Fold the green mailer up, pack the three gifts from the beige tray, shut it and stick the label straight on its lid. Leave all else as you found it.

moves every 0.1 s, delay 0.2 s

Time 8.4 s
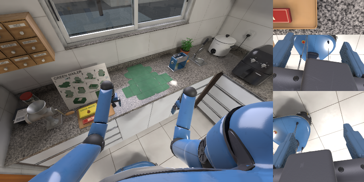C551 R583687352500600500596500527094e558654280 L456681358500600500596500527094e450640280 E485550

hold
R500497500 L500497500
R500490500e500491500 L500490500e500491500
R500482500e500482500 L500482500e500482500
R500480500e500479499 L500480500e500479500
R500485499e500483499 L500485499e500483499
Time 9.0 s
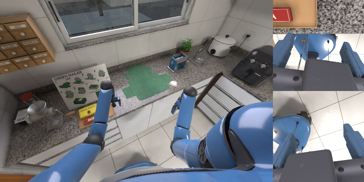C551 R583687351500600500596500527094e558655280 L456681358500600500596500527094e450641280 E485550

R500492499e500491499 L500492499e500491499
hold
hold
hold
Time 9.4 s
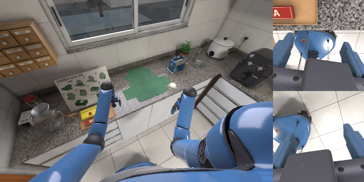C551 R583687352500600500596500527094e558654280 L456681358500600500596500527094e450640280 E485550

hold
hold
B501497501
B505492502
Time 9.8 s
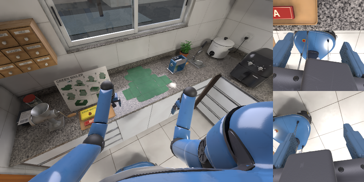C551 R583687351500600500596500527094e558654280 L456681358500600500596500527094e450640280 E485550

B509485503
B512478505
B516472507
B520466508
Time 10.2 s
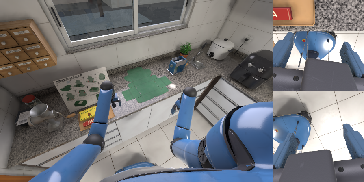C551 R584687352500600500596499527094e558654280 L456681358500600500596499527094e451640281 E485550

B523461510
B525456511
B528452512
B530448513
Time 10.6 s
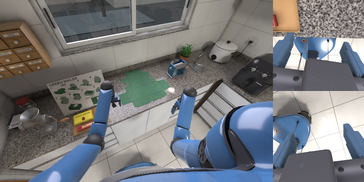C551 R583687352500600500596500527094e556654278 L456681358500600500596500527094e449640279 E485550

B532445514
B534443514
B535441514
L500500501 B535440514
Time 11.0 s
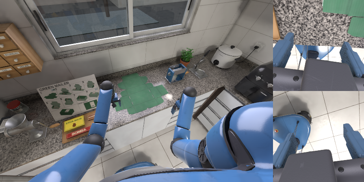C551 R583687352500600500596500527094e556654277 L456681358500600500596500527094e448640278 E485550

B535440515
B534441515
B533443514
B532445513
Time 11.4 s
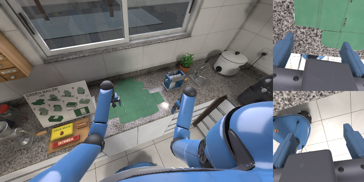C551 R583687351500600500596500527094e556654277 L456681358500600500596500527094e448640278 E485550

B531448513
B528452512
B525456511
B523461510
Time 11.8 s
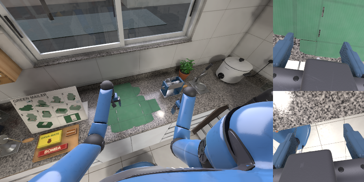C551 R583687351500600500596500527094e556654277 L456681358500600500596500527094e448640278 E485550

B520466508
B516472507
B512478506
B509485504
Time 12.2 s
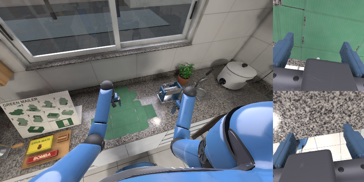C551 R583688351500600500596500527094e556654278 L456681358500600500596500527094e448640278 E485550

B505491502
hold
hold
hold
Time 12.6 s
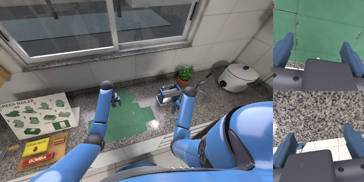C551 R583688351500600500596500527094e557654279 L456681358500600500596500527094e449640279 E485550

hold
hold
hold
E505502
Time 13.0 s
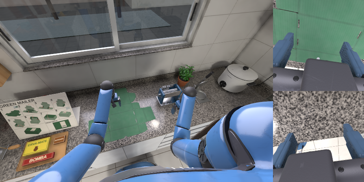C551 R583687352500600500596500527094e559654280 L456681358500600500596500527094e451640281 E485550

E524509
E546517
E558521
E549517
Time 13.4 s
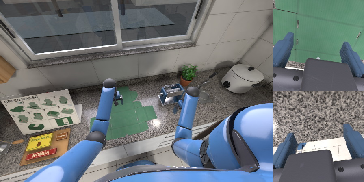C552 R589687347500600500598500522094e561654277 L463681360500600500598500522094e453640283 E488551

hold
hold
hold
hold
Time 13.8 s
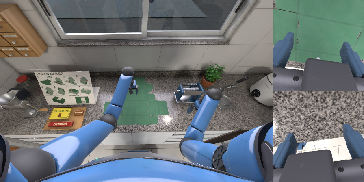C556 R610686329500600500600500503094e569652266 L489679366500600500600500503094e464639292 E499555

hold
hold
R496501500500500500460 L497501497500500500460
R476505499501500500460 L485508484501500500460
R455510499502500500460 L471515470502500500460
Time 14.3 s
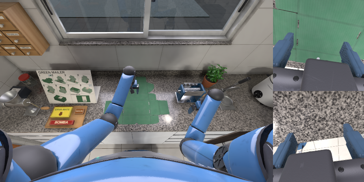C556 R611685328500600500600500502094e569652265 L490679367500600500600500502094e465639293 E499556

R445512498502500500500 L463518463502500500500
R443511497503500500460 L462518461502500500460
R444511497503500501460 L464518462502500500460
R445513499502500501460 L465518463502500501460
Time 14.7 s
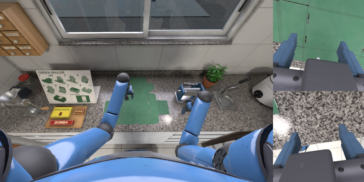C556 R594690328500600502600500502070e561654257 L479685355500600502600500502074e457647279 E499556

R446514500502501501460 L466519464502501501460
R446514499503501501500 L466519464502501500469
R445513499503500501500 L465519464502500500500
R448511499 L466517466
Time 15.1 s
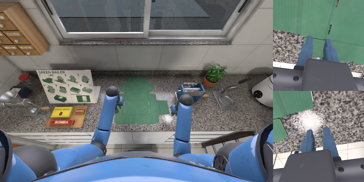C556 R570695327501600505600499501012e556655248 L463693339500600506600500501017e450654259 E499556

R468507499501500501500 L480510479501500501500
L494503494
hold
hold
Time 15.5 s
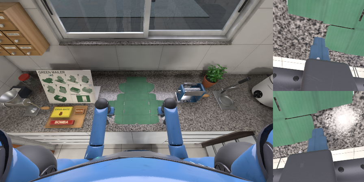C556 R550700327501600508600499501000e556656244 L451700326500600509600499501000e448656242 E499556

hold
hold
R498498499
L499499499
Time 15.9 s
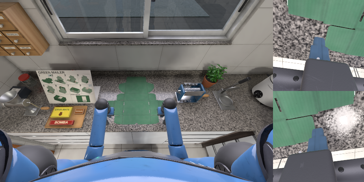C556 R550700326500600508600500501000e555656243 L450700325500600509600500501000e447656241 E499556

L499500499
L500500500
hold
hold
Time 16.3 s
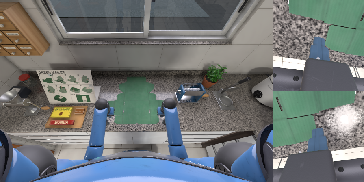C556 R550700327500600509600500501000e556656243 L450700325500600509600500501000e448656242 E499556

R502517496496500500500 L502517496496500500500
R504533494493500500500 L504532493493500499500
R504531495495500500500 L504530495494499499500
R503522498497499500500 L503520498496499500500
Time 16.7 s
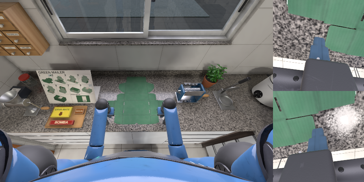C556 R550703326500600506600500501000e555656244 L450703325500600506600500501000e447656242 E499556

R502514499 L502513499
R500508499 L500509499
R500504499
L500501499
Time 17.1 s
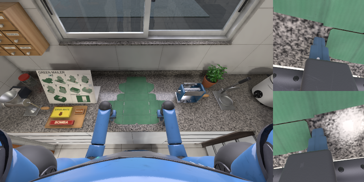C556 R551714324500600500600500502000e555656244 L452713323500600499600500502000e448656243 E499556

hold
L500501500
hold
hold
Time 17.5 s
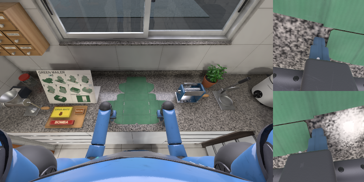C556 R551714325500600501600500502000e555656245 L452714323500600500600500502000e448656244 E499556

R499501499 L501500500
R495501499 L505500500
R490499499 L508498500
R492493500 L507492500
R495485500 L505485501
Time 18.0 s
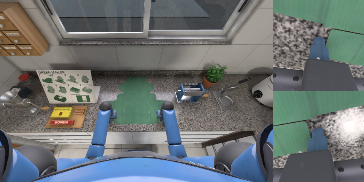C556 R550714325500600500600500502000e555656245 L453714323500600500600500502000e448656244 E499556

R492481500500500503500 L508481501500500497500
R492483500500500504500 L508483500500501496500
R501497500500500502500 L499497500500501498500
R510511500500500499500 L490511500500500501500
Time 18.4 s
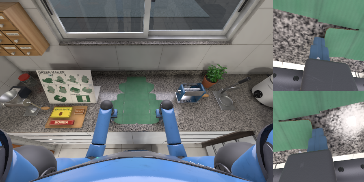C556 R549710324501600500600499502000e555656245 L454710323500600500600500502000e448656244 E499556

R509517500500500498500 L490517500
R503516500 L497516500
R497509500 L503509500
R493501500 L507501500
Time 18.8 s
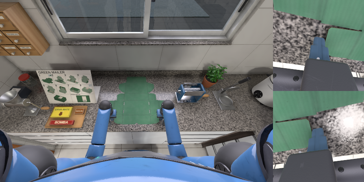C556 R550712324500600500600500502000e555656245 L452711323501600500600499502000e448656244 E499556

R493493500500500501500 L507493500
R494488500500500503500 L506488500500500498500
R493486500500500506500 L507486500500500494500
R491486500500499509500 L509486500500500491500
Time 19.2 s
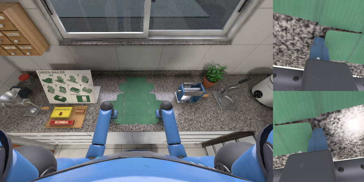C556 R549713325500600500600500501000e555656245 L454713323500600500600500502000e448656244 E499556

R489487500500499512500 L511487501501500487500
R487488499500500515500 L513488501501500484500
R483489499500500518500 L517489501500500483500
R480491499499500519500 L520491501500500482500
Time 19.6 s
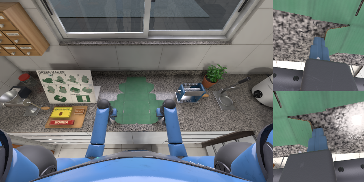C556 R546707325488599500599512502000e555656245 L457706323513599500599487501000e448656244 E499556

R478494501499500518500 L522493501500499481500
R476497501500500517500 L524496500500500483500
R475500499500500511500 L525500500500500490500
R475503498500500503500 L526504500
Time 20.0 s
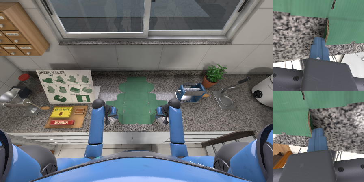C556 R537703324462592499592538501000e555656245 L465702323539592500592461502000e447656244 E499556

R476508499500499497500 L524508500500500503500
R479512500500500492500 L521512500500500508500
R483514500500500487500 L517514500500500512500
R488515500500500484500 L512515500500500516500
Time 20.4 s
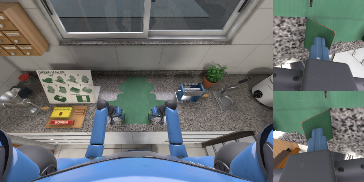C556 R526704324455589499589545502000e555656245 L477704324545589500589455502000e448656244 E499556

R492515500500500483500 L508515500500500517500
R495513500501500484500 L505513500500500516500
R498507500501500490500 L502508500500500510500
R500501500500500498500 L500500500500500502500
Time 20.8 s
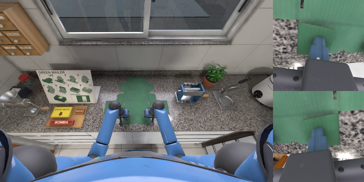C556 R520711324478597499597522501000e555655247 L483711324523597500597477502000e449655246 E499556

R500489500499500506500 L500487500500500494500
R503474500501500509500 L496473501501500491500
R516463500507500499500 L484464501507500502500
R529461503512501486500 L472462502512499515500
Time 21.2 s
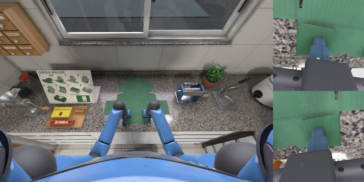C556 R520712324485599500599515501000e554656248 L483711324516599500599484502000e449655247 E499555

R533470517510501484500 L467469516510499516500
R532482534505501489500 L466481533505499511500
R529493548501501494500 L469494547500499506500
R526502555497500498500 L473503555497500502500
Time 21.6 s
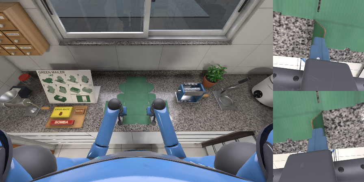C556 R530695328495599513600505502000e555656246 L472695328505599513600495501000e448656246 E499556

R523509556496500499500 L477509555496500500500
R520512554496500499500 L479513553496500500500
R516517550495500500500 L482517550495500501500
R514520547495500500500 L485520546495500501500
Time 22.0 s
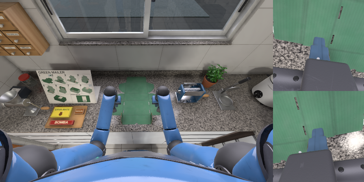C556 R542695349500599511600500502000e553653265 L460695348501599510600499502000e450653264 E499556

R512520542496500500500 L488520542496500500500
R509519538497500500500 L490519538497500500500
R507516532498500500500 L492516531498500500500
R504508518 L496509518499500500500
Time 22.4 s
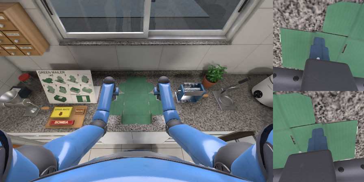C556 R548704371500600502600500502000e553643290 L453704370500600502600500502000e449643289 E499555

R501502504500500500500
hold
hold
hold
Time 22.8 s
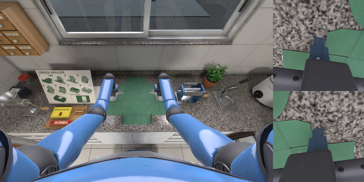C556 R550708379500600500600500502000e553636300 L451709378500600499600500502000e449635299 E499556

hold
hold
R500501501 L500501501
hold
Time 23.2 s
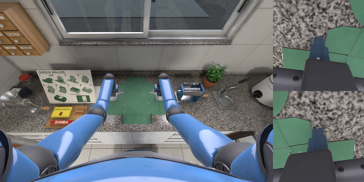C556 R550708380500600500600500502000e553636301 L451708378500600500600500502000e449636300 E499555

hold
R500500499 L501500499
R500506500 L501505500
R500512500 L500511500
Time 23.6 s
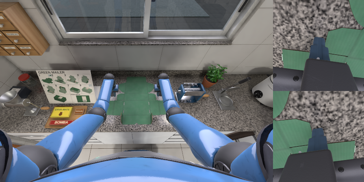C556 R550708379500600500600500502000e553636301 L451708378500600500600500502000e449635300 E499556

R500514500 L500514501
R499513500 L501513501
R495507500 L505507500
R491500500 L508500499
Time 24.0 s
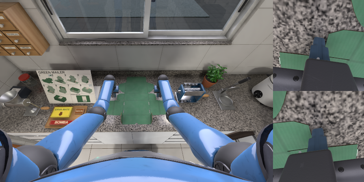C556 R550713379500600500600500502000e553635302 L451713378500600500600500502000e449634301 E499556

R492494499 L507493499
R494486500 L505486500
R492482500500500502500 L508482500500500497500
R491483500500500504500 L509483500500500496500
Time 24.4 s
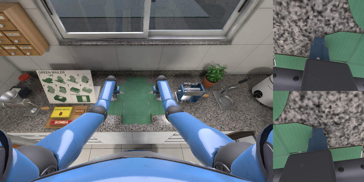C556 R548713380501600500600499501000e552635302 L453713378500600500600500502000e450634301 E499555

R500496499500500502500 L500496500500501498500
R509512499500500499500 L491511500500501501500
R509518501 L491517501500500502500
R503516501 L497516501
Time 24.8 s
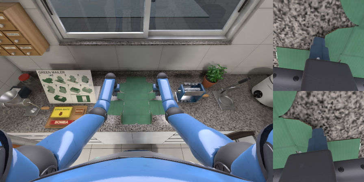C556 R547708380499600500600501501000e552636301 L454708379502600500600498501000e450635300 E499556

R497509500 L503509500
R493500499 L507501499
R493494499 L507493499500500499500
R494488499500500502500 L506488499500500497500
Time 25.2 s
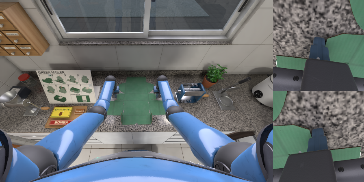C556 R549714379500600500600500501000e553635302 L452714378500600500600500501000e450634301 E499556

R492485499500500506500 L507486499500500494500
R490486500500500509500 L509486499500500491500
R488487500500499513500 L512487500500500488500
R486488500500500516500 L514489500500500485500
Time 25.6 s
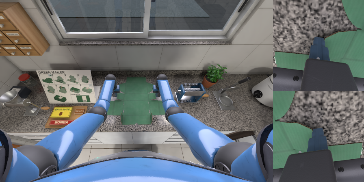C556 R547710380497600500600503501000e553636301 L454710379504600500600496501000e449635301 E499556

R483490499499500517500 L517490500500500482500
R480492499499500518500 L520492500500500481500
R478495500500500519500 L522494500500500481500
R476497500500500518500 L524497500500500483500
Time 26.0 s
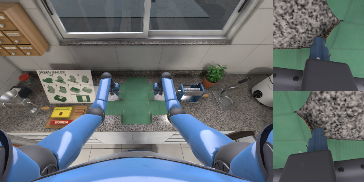C556 R541704380475597500597525501000e556636301 L460704379525597500597475501000e446636300 E499555

R475499500500500511500 L525500500500500490500
R475503499500500503500 L526503500
R476508499500500496500 L524507500500500503500
R479512499500500492500 L521511500500500508500
